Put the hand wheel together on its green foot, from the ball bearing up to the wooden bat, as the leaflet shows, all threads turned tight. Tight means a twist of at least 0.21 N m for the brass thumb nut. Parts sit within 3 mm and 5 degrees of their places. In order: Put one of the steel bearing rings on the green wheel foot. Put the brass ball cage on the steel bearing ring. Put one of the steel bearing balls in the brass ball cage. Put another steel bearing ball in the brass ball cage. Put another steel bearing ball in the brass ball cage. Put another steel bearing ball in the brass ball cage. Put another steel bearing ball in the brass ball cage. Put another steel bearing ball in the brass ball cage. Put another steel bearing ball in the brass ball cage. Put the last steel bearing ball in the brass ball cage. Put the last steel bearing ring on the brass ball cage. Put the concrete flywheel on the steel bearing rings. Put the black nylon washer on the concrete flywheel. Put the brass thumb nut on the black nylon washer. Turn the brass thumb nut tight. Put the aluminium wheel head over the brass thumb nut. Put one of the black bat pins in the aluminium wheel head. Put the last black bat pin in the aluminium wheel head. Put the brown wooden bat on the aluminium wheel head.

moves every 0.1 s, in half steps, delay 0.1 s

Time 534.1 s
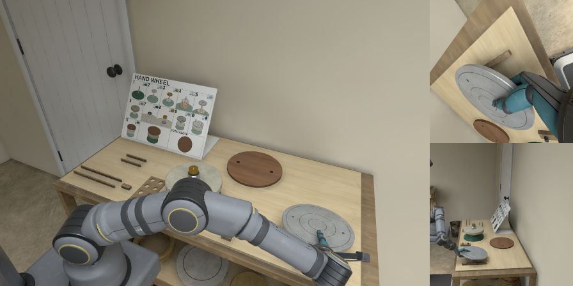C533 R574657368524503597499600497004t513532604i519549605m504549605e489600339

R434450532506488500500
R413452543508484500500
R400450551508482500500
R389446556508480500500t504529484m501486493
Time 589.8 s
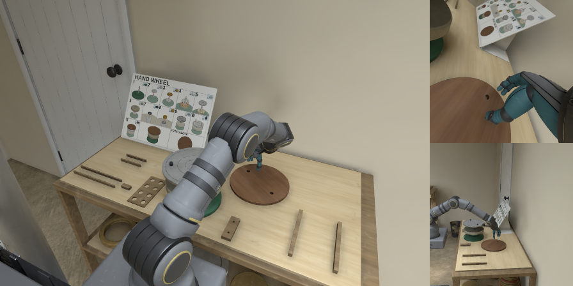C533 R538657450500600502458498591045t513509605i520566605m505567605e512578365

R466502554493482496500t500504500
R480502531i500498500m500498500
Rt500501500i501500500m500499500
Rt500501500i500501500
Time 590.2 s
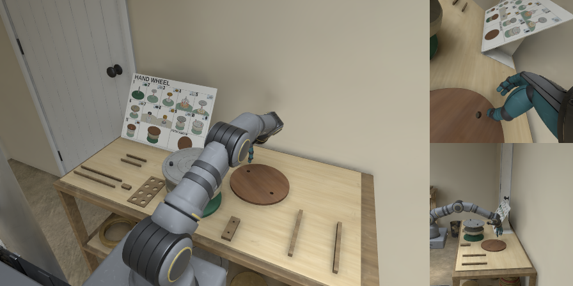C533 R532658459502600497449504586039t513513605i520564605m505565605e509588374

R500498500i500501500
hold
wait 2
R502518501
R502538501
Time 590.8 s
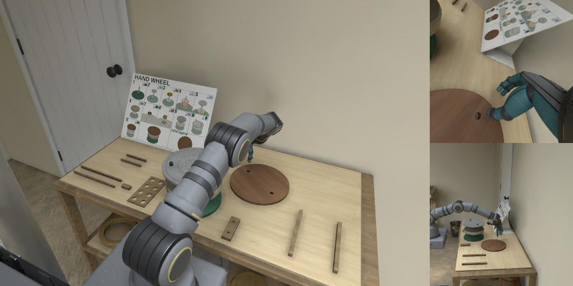C533 R532658459502600497449503586038t513514605i520565605m505565605e509588374

R502556501
R502560501
R502554501
R502542499500502500500
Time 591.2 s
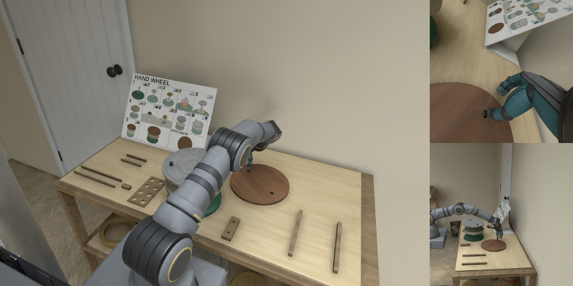C533 R532667459502600497449503586038t513514605i520565605m505565605e510593376

R502524499
hold
hold
Rt499501500
Rm500501500
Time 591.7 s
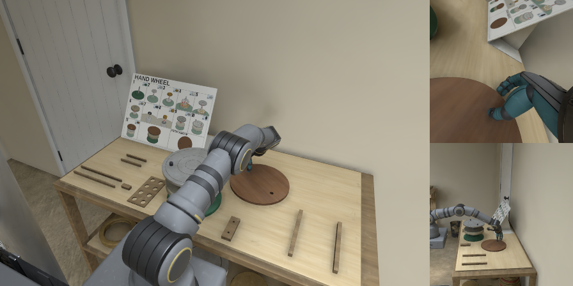C533 R532671459502600497450503587039t514513605i520565605m505565605e511595376

Ri500497500m500497500
Ri500495500m500495500
Ri500495500
Ri500494500m500495500
Ri500494500m500495500
Rt499501500i500494500m500495500
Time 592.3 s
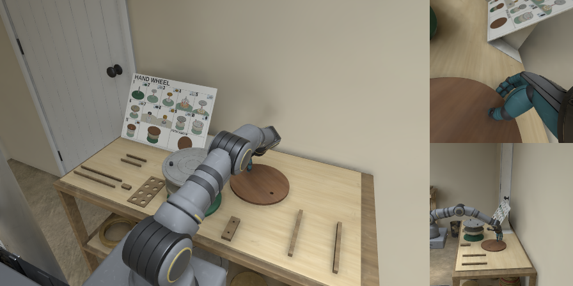C533 R532671459502600497450503587034t514513605i520561606m505559605e511595376

Ri500494500m500495500
Ri500493500m500497500
Ri500493500m500500499
Rt500513498i499494498m500495498
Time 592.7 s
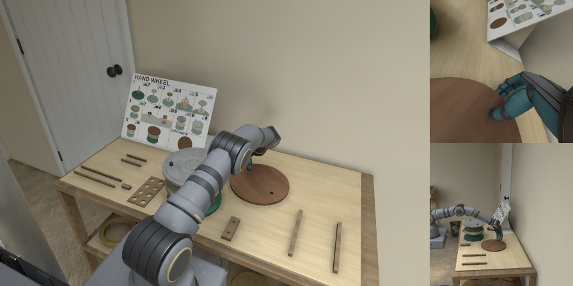C533 R532671460502600497450503587030t513513605i520555606m505555606e511595376

Rt501526493i498489495m499489495
Rt503535488i497484493m499485493
Rt503533489m499486494
Rt503533489i497483494m499484494
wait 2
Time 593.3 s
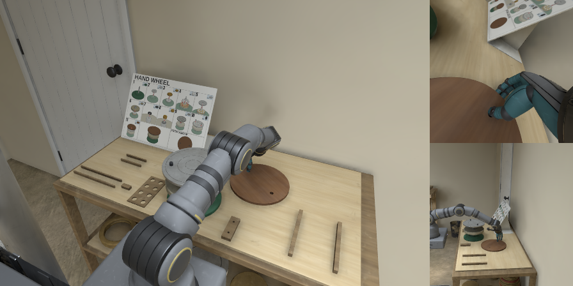C533 R532671459502600497450503587026t513515605i520554605m504554605e511595376

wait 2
R502498499
R502494499
R502488499
R500484500
R500480500
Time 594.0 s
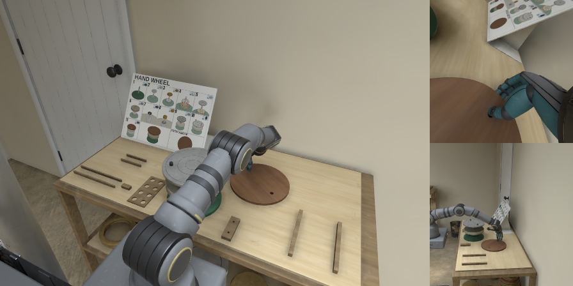C533 R533671459502600497450503586026t513515605i520554606m504554605e511595376

R499478498
R499468496500498500500
R498456492498496501500
R492440486498490499500
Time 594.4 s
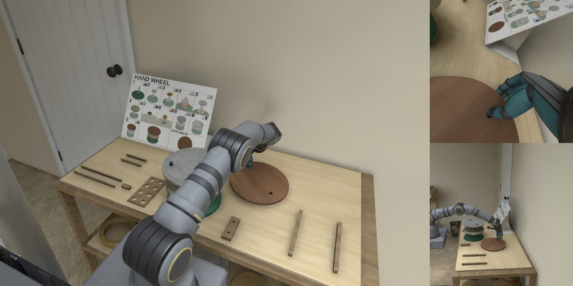C533 R532667459501600498449503586026t514514605i520554606m504553605e511593376

R486426475497482497500t501534488m501486493e483452486
R479410465497474497500e482442480
R477394459497470497500e480440475
R474382454498466499500e483440470
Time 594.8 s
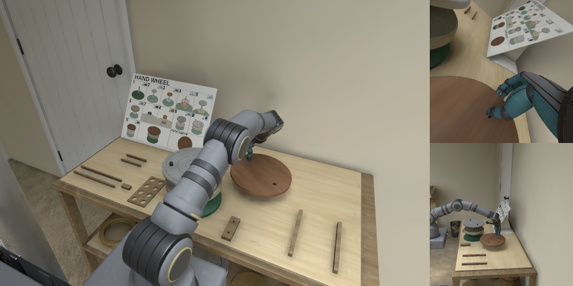C533 R530654455503600498440504580026t514514605i520553605m506553605e509585373

R470376448498462499500
R460378443495458497500
R447386441495456497500
R423410438495454497500
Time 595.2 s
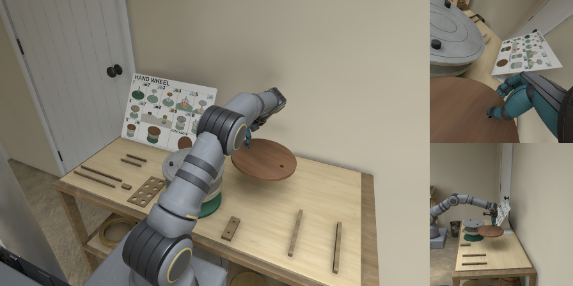C533 R524633446505600498424505564026t514514605i520553605m506553605e505574367

R402436438497454497500
R382468439497454497500
R374490442497458497500
R371506445495458497500
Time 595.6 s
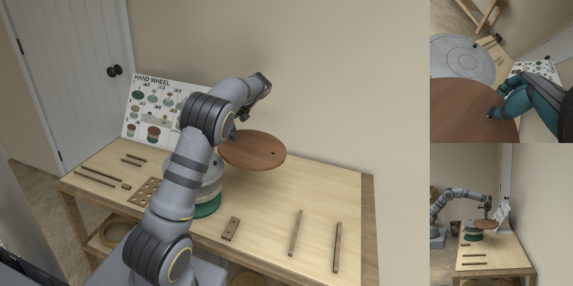C533 R507623436507600499409507541026t513514605i520553605m506553605e498564359

R371512447494460495500
R374514448496462495500
R379512451497464497500
R393510455498468499500
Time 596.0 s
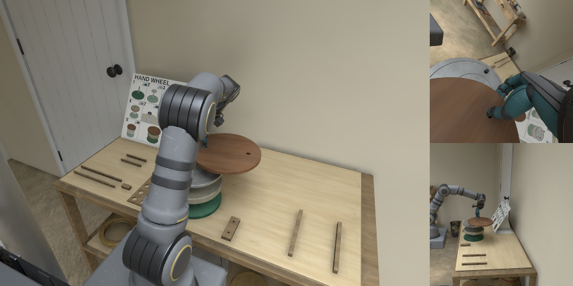C533 R484625427509600499402509519026t513514605i520553605m506553605e490557352

R404508460498470499500
R421508467497476497500
R431506473499478496500
R448504478499484498500
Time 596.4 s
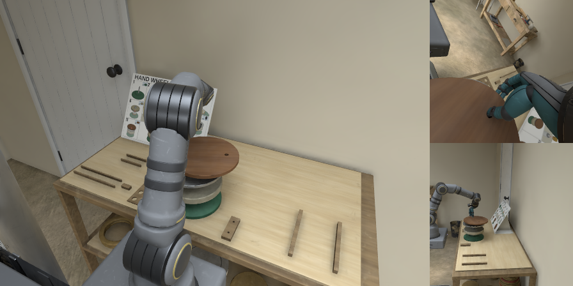C533 R468627420510599500401510502026t513514605i520553605m506553605e484555349

R459502481499488498500
R476500489499492498500
hold
hold
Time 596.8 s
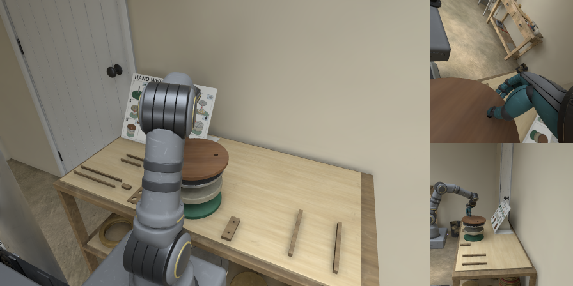C533 R461628417511599500401511494026t513514605i520553605m506553605e482554348

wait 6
R504496499
hold
hold
R502498499
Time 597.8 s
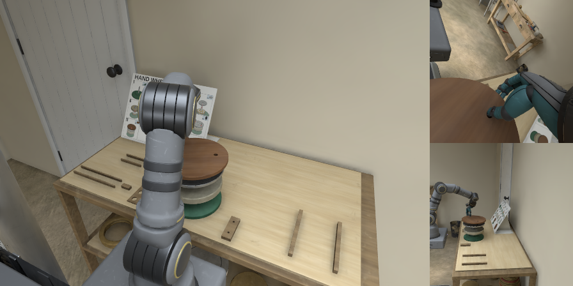C533 R461628417510599500401510494026t513514605i520553605m506553605e482554348

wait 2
R502498499501500498500
R500498500502500499500
R500500500504500501500
R500502500505502503500
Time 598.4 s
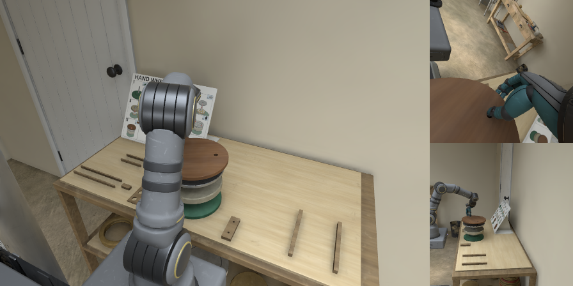C533 R461628417510599501401510494026t513514605i520553605m506553605e482554347

R500502500505502503500
R500504500
R500506500502500501500
R500508500
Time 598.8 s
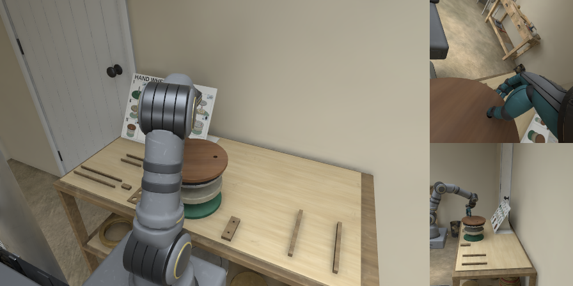C533 R460629417508600503400508495026t513514605i520553605m506553605e482554347

R502508499
R502510499
R502510499
R502510499
